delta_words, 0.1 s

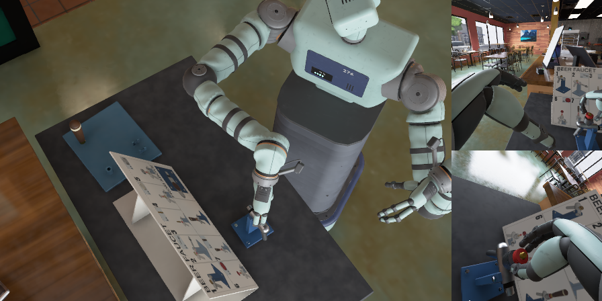R 115 1354 519, 0 100 1, -27 1 -96, 29, tips 12 19 104, 20 60 105, 5 62 106. L 393 1190 492, -77 62 11, 34 26 90, 81, tips 13 10 103, 18 -89 104, 3 -89 105. Base. Camera 1522, 1 89 46, 100 -2 0

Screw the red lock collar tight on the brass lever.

R left 1 ccw 28 open 1t500500500i500500500m500500500 L right 0 tipaway 0 B500500500
